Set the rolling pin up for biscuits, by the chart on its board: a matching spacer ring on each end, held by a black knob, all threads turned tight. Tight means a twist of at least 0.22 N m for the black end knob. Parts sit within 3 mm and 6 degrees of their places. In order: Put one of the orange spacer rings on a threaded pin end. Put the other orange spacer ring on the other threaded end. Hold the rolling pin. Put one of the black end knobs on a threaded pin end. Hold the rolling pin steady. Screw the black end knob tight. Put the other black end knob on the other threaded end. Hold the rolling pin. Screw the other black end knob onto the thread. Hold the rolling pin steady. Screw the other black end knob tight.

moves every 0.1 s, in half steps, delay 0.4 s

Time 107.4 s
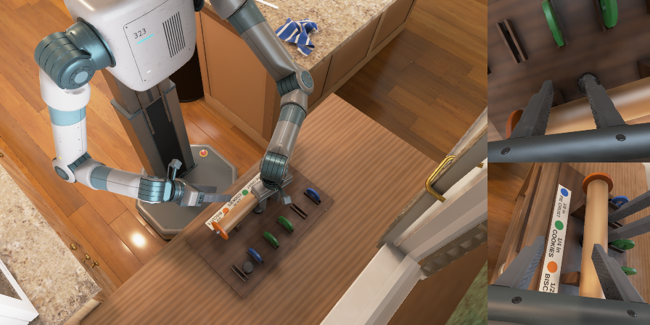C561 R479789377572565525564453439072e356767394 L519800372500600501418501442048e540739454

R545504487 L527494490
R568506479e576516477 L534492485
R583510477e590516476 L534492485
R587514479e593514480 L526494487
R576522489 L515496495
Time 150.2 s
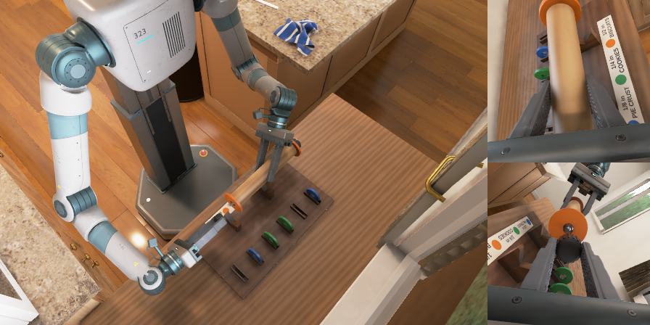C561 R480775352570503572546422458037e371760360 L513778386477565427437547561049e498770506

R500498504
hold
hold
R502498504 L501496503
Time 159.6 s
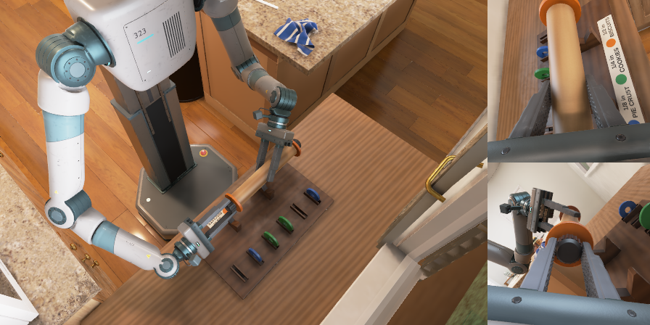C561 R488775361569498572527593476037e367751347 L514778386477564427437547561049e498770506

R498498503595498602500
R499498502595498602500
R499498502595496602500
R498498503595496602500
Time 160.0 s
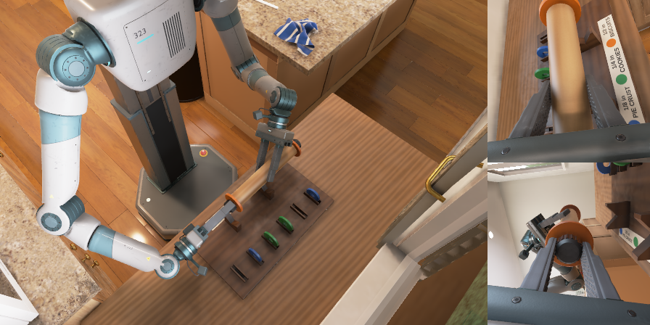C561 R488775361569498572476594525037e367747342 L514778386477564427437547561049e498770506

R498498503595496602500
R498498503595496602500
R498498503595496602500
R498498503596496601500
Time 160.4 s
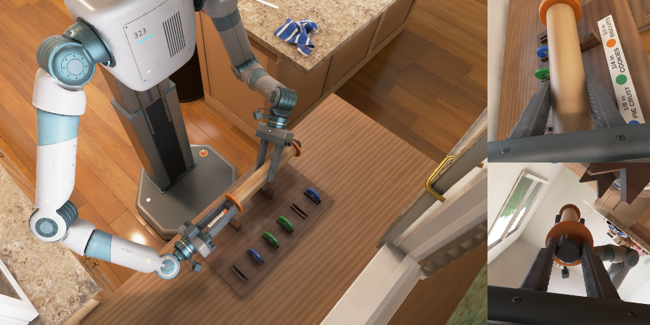C561 R488775361570498572434537565037e367741336 L514778386477564427436547561049e498770506

R498498503596496601500
R498498503596498601500
R498496503592498596500
R498496503565498568500
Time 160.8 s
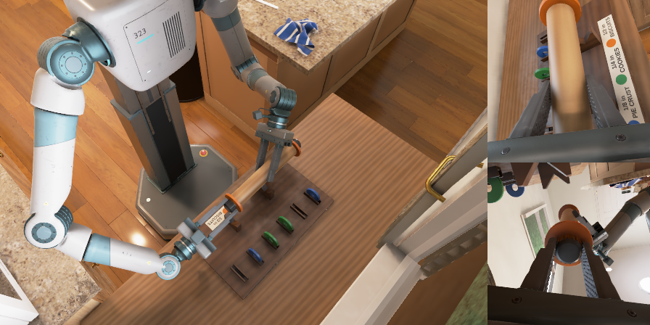C561 R488775361570499572435456562037e368735329 L513778386478565427436547561049e498770506

R499498502535498535500
hold
hold
hold
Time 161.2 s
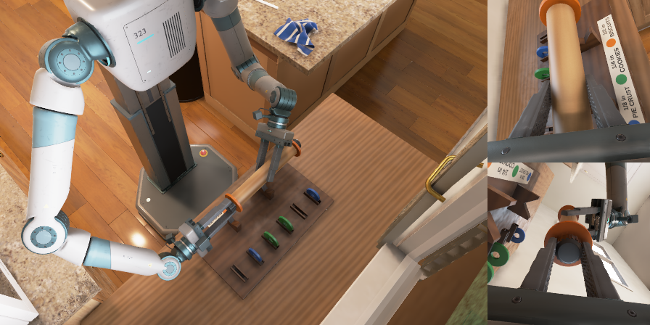C561 R488775361569499572485402514037e371727323 L513778385477565427437547561049e498770506

R498496503500498500513
hold
hold
hold
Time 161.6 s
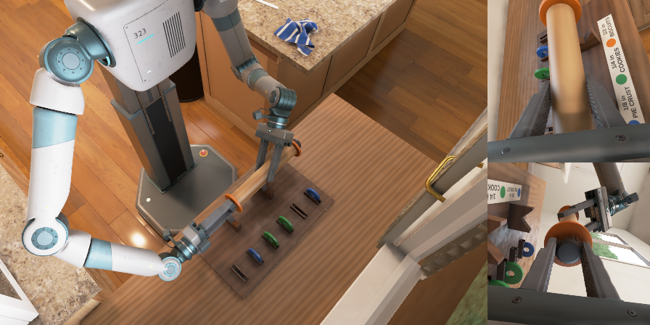C561 R488775361569499572494400505037e372727323 L513778385478565427437547561049e498770506

R501498503494500494500
R499498502467500465500
R499498502437502433500
R498498503415502408500
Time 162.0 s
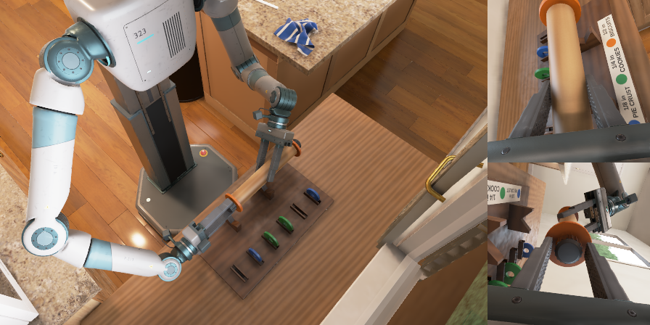C561 R488775361568499573494400505050e372727323 L514778386477564427437547561049e498770506

R500498504405502400500
R500498504404502399500
R501498503404502399500
R499498502404502399500e491542539
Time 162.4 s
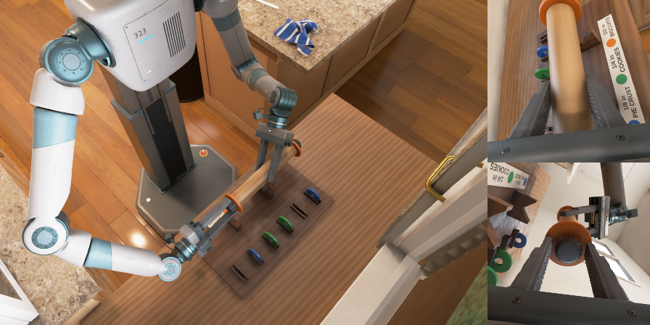C561 R488775361569499573465412532050e370730325 L514778386477564427437547561049e498770506

R499498502404500399500
R498498503405500398500
R500498504405500398500
R500498504405502398500
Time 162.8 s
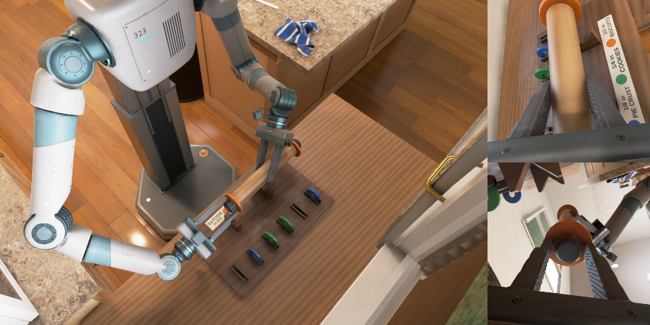C561 R488775361569499572432466565050e368734329 L514778386477564427437547561049e498770506

R501498503405502398500
R499498502405502398500
R501498503403502397500
R499498502405502398500
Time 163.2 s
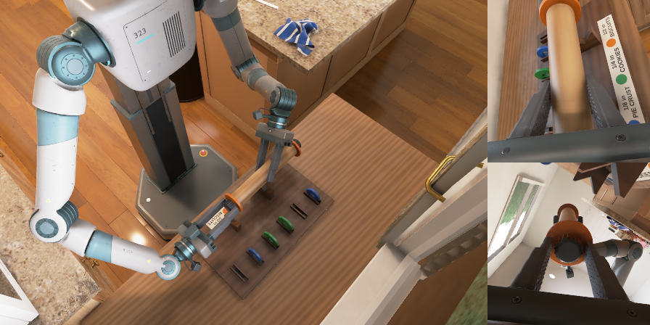C561 R488775361568499573440555558050e367743338 L514778386477564427437547561049e498770506

R500498504405502398500
R499498502404502399500
R500498504404502399500
R501496503403500397500
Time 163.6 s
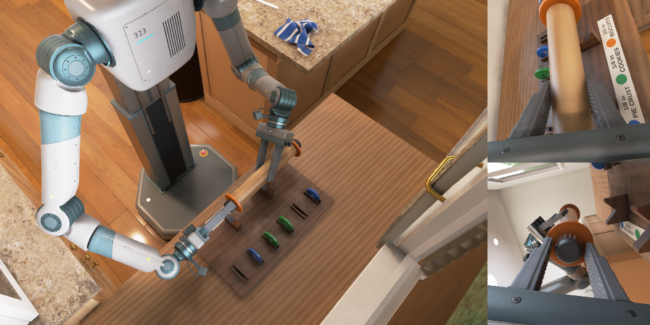C561 R488775361569498573490599511050e367749344 L514778386477564427437547561049e498770506

R500498504405500398500
R499498502405500398500
R499498502405502398500
R499498502403502397500
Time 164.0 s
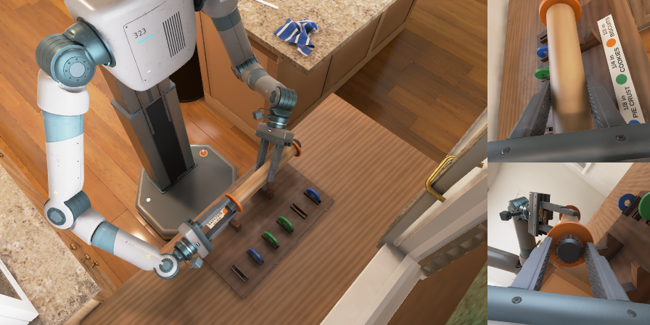C561 R488775361569499573546578457050e368754351 L514778386477564427437547561049e498770506

R500498504408502404500
R498498503435500432500
R500498504466500464500
R499498502
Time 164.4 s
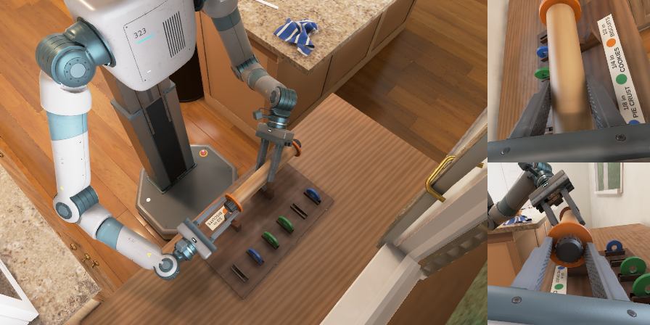C561 R488775361569499573572516432050e371757356 L514778386477564427437547561049e498770506

hold
hold
R499498502499500502480
hold
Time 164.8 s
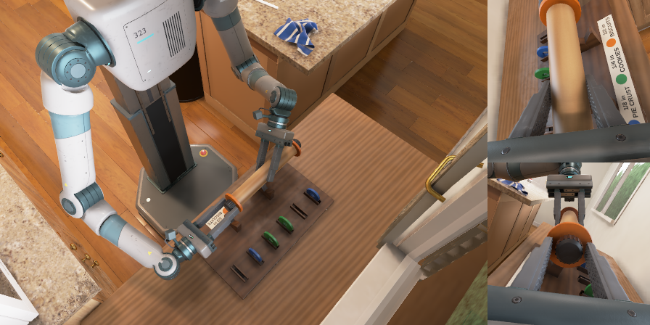C561 R488775361569499573568465435050e373760361 L514778386477564427437547561049e498770506

hold
hold
R499498502506500506500
R499498502532500533500
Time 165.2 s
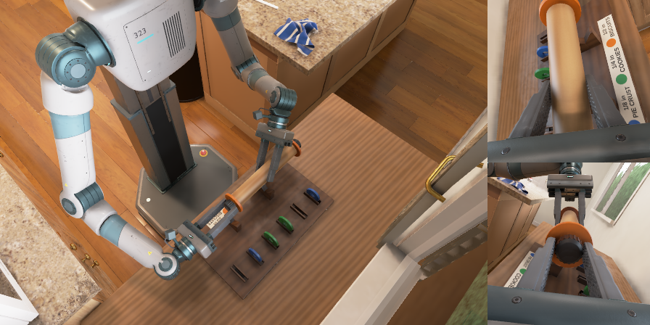C561 R488775361569499573568465435037e373760361 L514778386477564427437547561049e498770506

R499498502563498567504
R498498503586498590500
R498498503595498600500
R498498503595498602500
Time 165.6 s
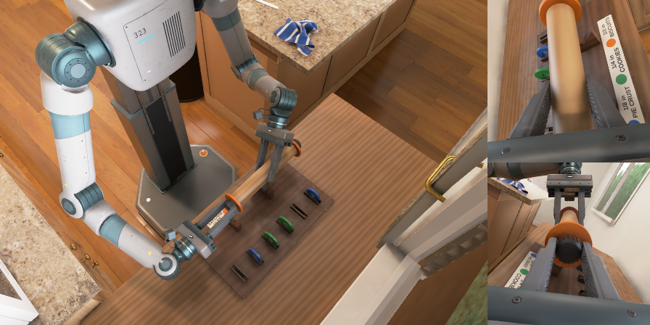C561 R488775361569499573568467435037e373760360 L514778386477564427437547561049e498770506

R498496503595498602500
R498496503595498602500
R498498503595498602500
R498498503596498601500
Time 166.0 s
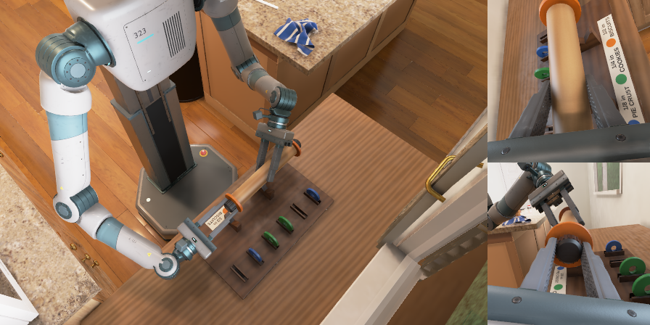C561 R488775361569498572568536436037e371758356 L514778386477565427437547561049e498770506

R499498502596498601500
R499498502596498601500
R499498502595498602500
R498498503597498603500
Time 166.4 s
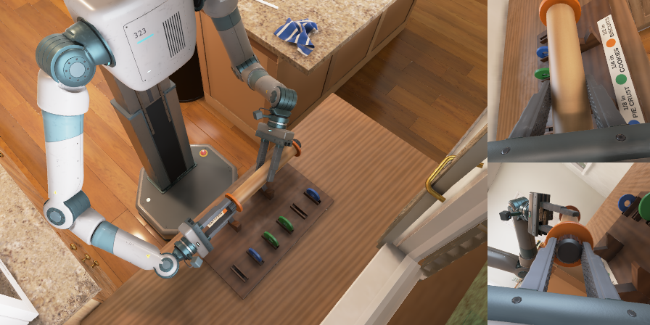C561 R488775361569499572527593476037e368753349 L514778386477564427437547561049e498770506

R498498503597498603500
R498498503595498602500
R499498502595496602500
R499498502596496601500
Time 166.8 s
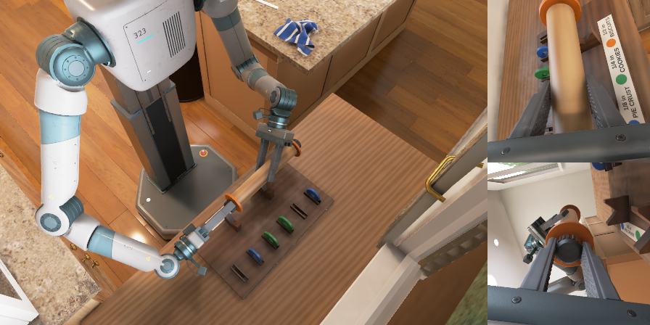C561 R488775361569498572469590532037e367747342 L514778386477564427437547561049e498770506

R498498503596496601500
R496498502595496602500
R496498502595496602500
R498498503596496601500
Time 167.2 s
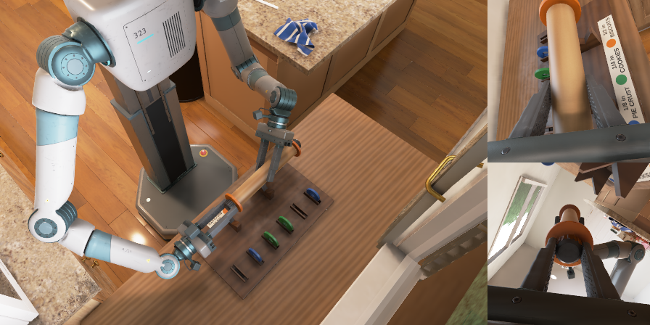C561 R488775361570498572429517569037e367739334 L514778386478564427436547561049e498770506

R498498503596496601500e519472472
R498496503596496601500
R498496503592496596500
R499496502565498568500
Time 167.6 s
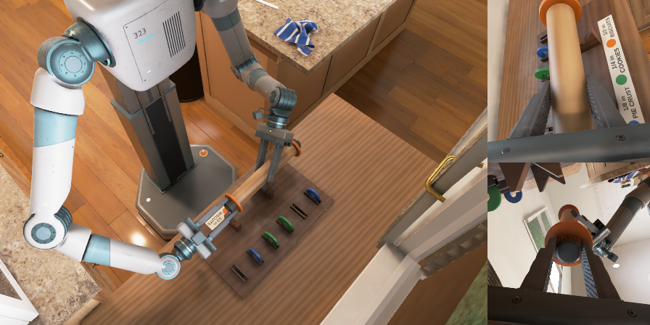C561 R488775361570499572439447559037e368735329 L513778385478564427436547561049e498770506

R499498502535498535500
hold
hold
hold
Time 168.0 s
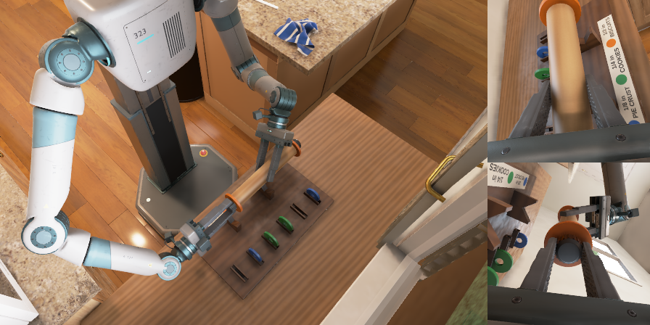C561 R488775361569499572485402514037e370729324 L513778385477564427437547561049e498770506

R496496502500500500513
hold
hold
R501498503
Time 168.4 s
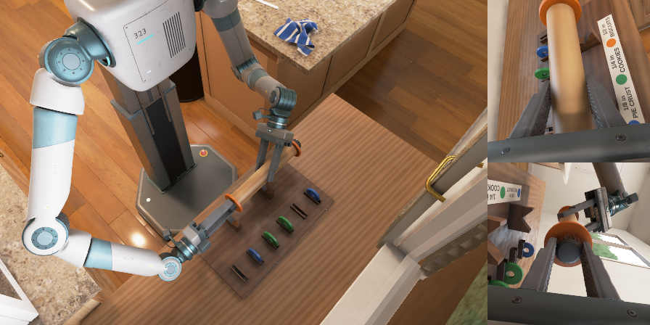C561 R488775361569499573494400505037e371728323 L513778385478565427437547561049e498770506

R501498503494500494500
R501498503467500465500
R500498504437500433500
R500498504414500410500
R498498503405502400500
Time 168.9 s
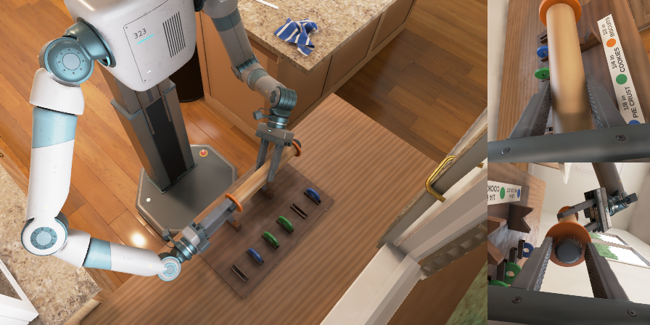C561 R488775361569499573494400505050e371728323 L514778386477564427437547561049e498770506

R499498502404502399500
R499498502405502398500
R501498503405500398500
R501498503405500398500
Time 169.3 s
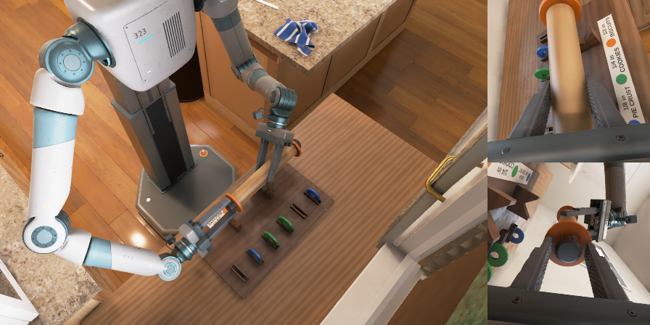C561 R488775361569499573465412532050e370731326 L514778386477564427437547561049e498770506

R501498503404502399500
R500498504404502399500
R498498503405502398500
R498498503403502397500
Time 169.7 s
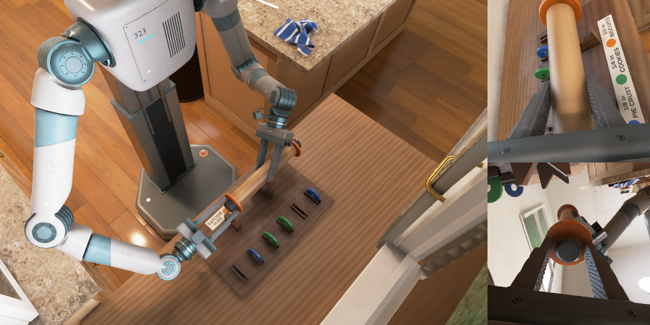C561 R488775361569499573429476566050e368737331 L514778386477564427437547561049e498770506

R499498502405502398500
R501498503405502398500
R501498503405500398500
R500498504405502398500
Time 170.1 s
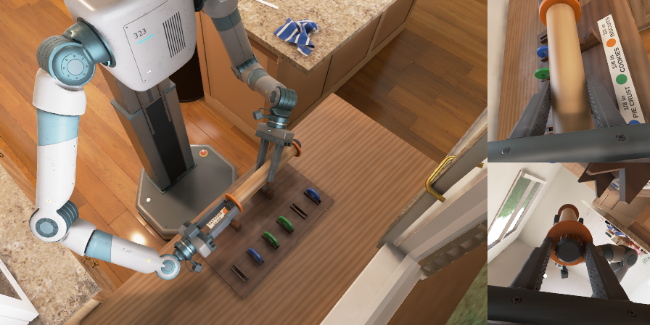C561 R488775361569499573440555558050e367743337 L514778386477564427437547561049e498770506

R501498503402502398500
R500498504404502399500
R499496502402502398500
R498498503405500398500
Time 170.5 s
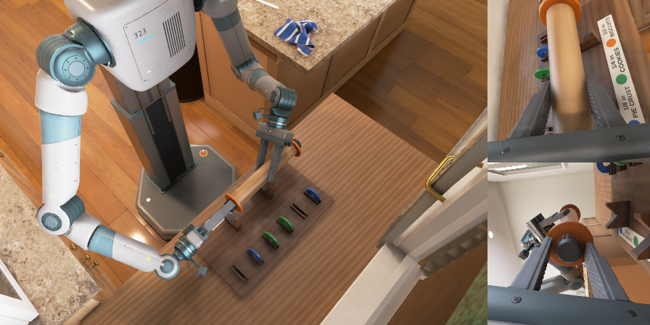C561 R488775361568498573498600504050e368750346 L514778386477564427437547561049e498770506

R499498502405500398500
R501500503410500404500
R501498503435500432500
R500498504466500464500
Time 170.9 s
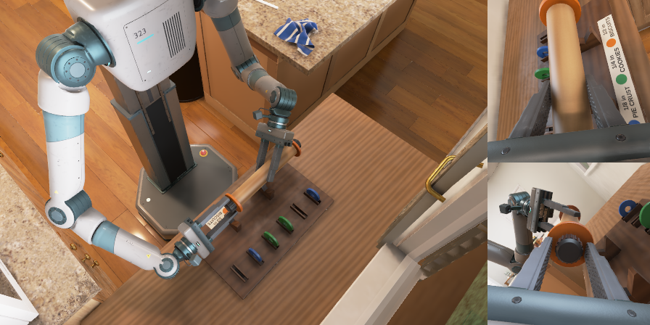C561 R488775361569499572546578457050e368754351 L514778386477564427437547561049e498770506

hold
R498498503
hold
R499498502500500500480
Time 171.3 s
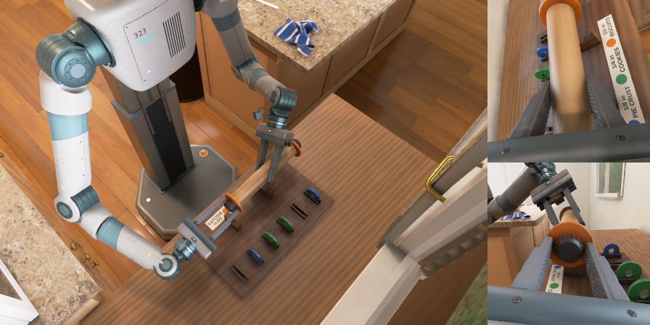C561 R488775361569499573573509432050e371759357 L514778386477564427437547561049e498770506

hold
hold
hold
R499498502506500506500
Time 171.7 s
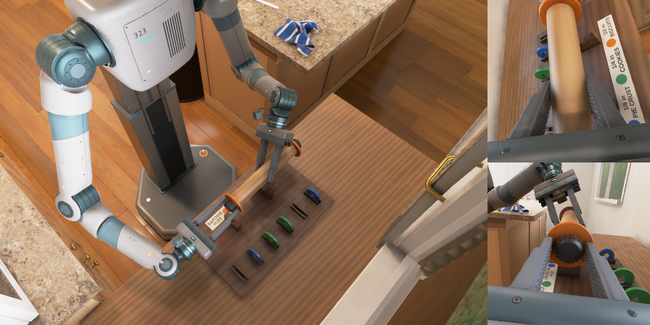C561 R488775361569499573573506432050e371759358 L514778386477564427437547561049e498770506

R499498502531500534500
R499496502561500566504
R499498502584498591500
R499498502593498598500
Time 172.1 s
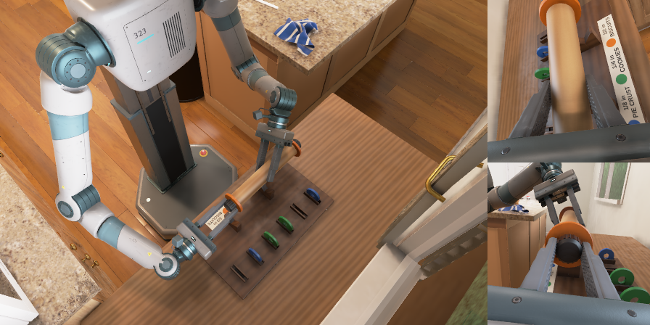C561 R488775361569499573573507432037e371759358 L514778386477565427437547561049e498770506

R498498503595498602500
R498498503597498603500
R498496503595498602500
R499498502595498602500
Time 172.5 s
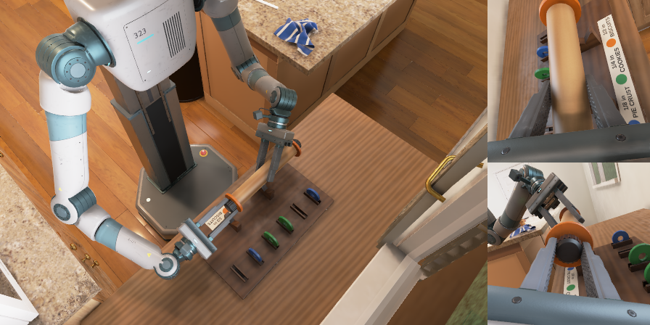C561 R488775361569499573557563447037e369755353 L514778386478564427436547561049e498770506

R499498502595498602500
R499498502595498602500
R499498502595498602500
R498498503595498602500e500468465
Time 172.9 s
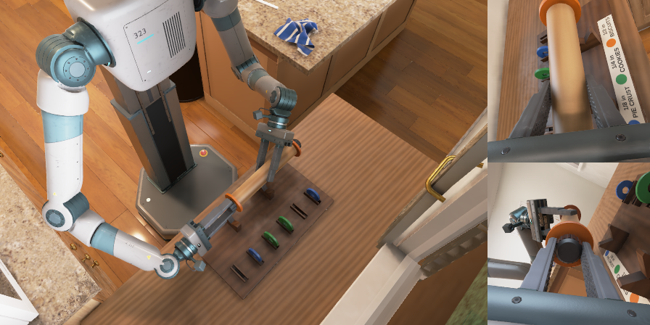C561 R488775361569498573506600497037e367750346 L514778386477564427437547561049e498770506

R498498503594498604500
R496498502594498604500
R498498503595496602500
R498500503595496602500
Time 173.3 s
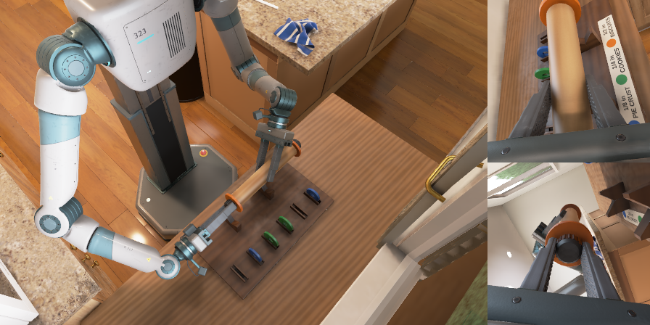C561 R488775361569498572456578544037e367746341 L514778386477564427436547561049e498770506

R498498503595496602500
R496498502595496602500
R496498502596496601500
R496498502596496601500
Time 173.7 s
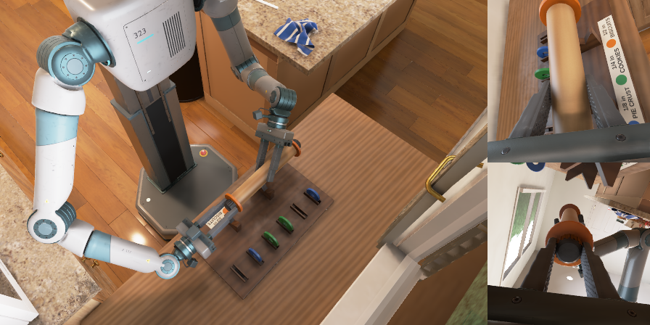C561 R488775361570498572429507570037e366740335 L513778386477564427436547561049e498770506

R499498502596496601500
R499496502592498596500
R499498502566498569500
R499496502536500537500
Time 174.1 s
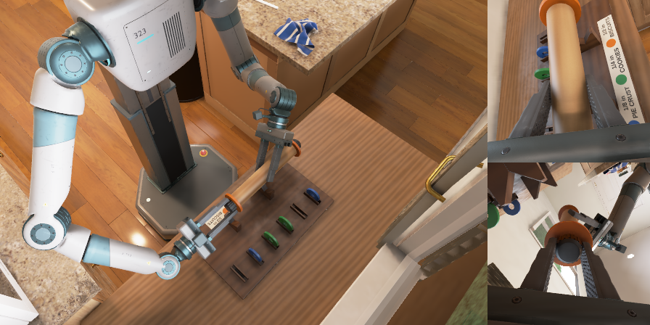C561 R488775361569499572453424545037e369732327 L513778386477565427437547562049e498770506

hold
hold
hold
R499498502502500501511
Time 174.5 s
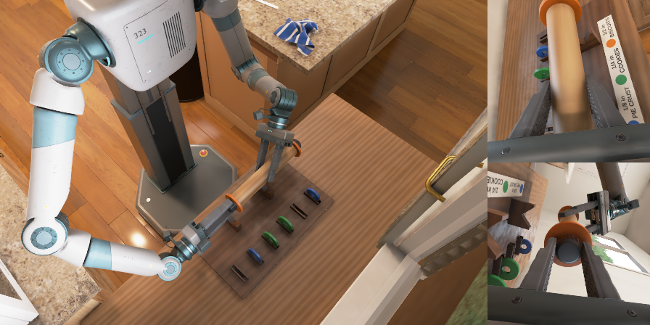C561 R488775361569500573491401508038e371728323 L514778385477565427436547561049e498770505

hold
hold
hold
R498498503
R494498499
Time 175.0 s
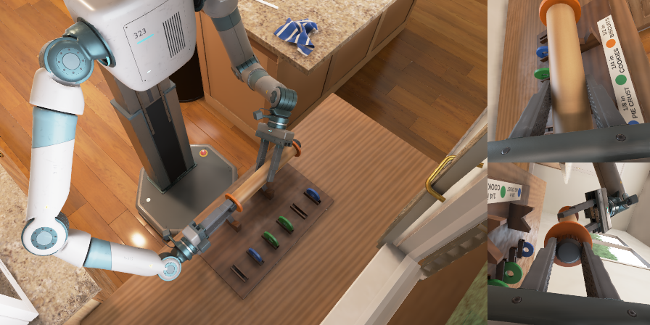C561 R488775361569499573493400505048e371727323 L514778385477565427436547561049e498770506

R487498490498500499500
R476496477490502497500 L497500498
R467492465479502492500 L489506491
R461488459458504485500 L481518477
R464484455438506480500 L469530466
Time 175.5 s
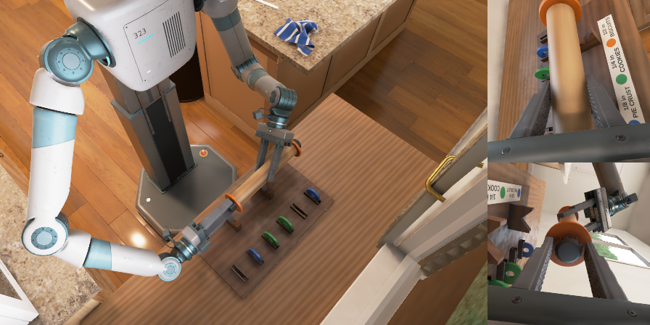C561 R487775361569499573494400505048e371727323 L514778386477564427437547561049e498770506

R465482456421504477500 L462538454
R470478457411502473500 L458544450e460510461
R471476458406496475500 L459546448e459510460
R471474458403492476500 L462546454
